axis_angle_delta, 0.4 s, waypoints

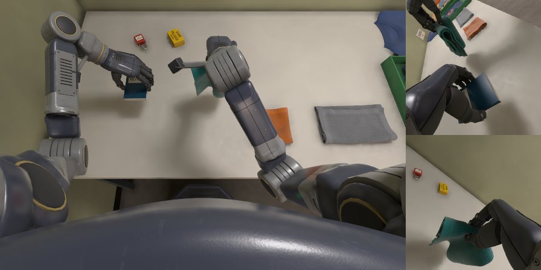R 496 -30 207, 24 0 -97, 97 0 24, 5, tips 15 30 126, 23 49 125, 5 50 126, -13 47 121, -28 49 110. L 478 223 123, 0 0 -100, -1 100 0, 69, tips 15 -5 124, 21 -89 126, 4 -89 125, -12 -89 121, -28 -85 109. Base. Head 0 69. Camera 90 1 684, 36 0 -93, 0 -100 0

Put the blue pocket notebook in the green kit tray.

right position: 0.1 0.0 -0.1; rotation: -0.09 0.99 0.08 0.1; gripper: 0.0; thumb: 0.3 3.6 -1.4; index: -0.3 -1.7 -0.7; middle: 0.0 -0.8 -0.5; ring: 0.0 0.0 0.0; little: 0.0 0.0 0.0
left position: -0.4 0.0 0.8; rotation: -0.09 0.97 -0.23 0.3; gripper: 5.4; thumb: 0.0 -2.3 -0.2; index: 0.0 1.2 0.0; middle: -0.1 0.8 -0.1; ring: 0.0 0.4 0.0; little: 0.1 -0.1 0.0
base: 0.0 0.0 0.0
head: 0.2 -0.2
